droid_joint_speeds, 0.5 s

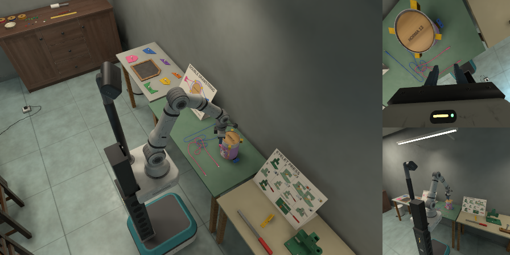R joints 7 20 119 -1 42 25, 502 -54 290, 0 -1 -100, -52 -86 0, 38. Torso joints 611. Base. Camera -224 -936 1718, 33 57 -76, 86 -52 -2

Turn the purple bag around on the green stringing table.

[-0.33, 0.40, -0.31, -0.02, -0.09, 0.77, 0.66, 0.000, 0.000, 0.000, 0.000]
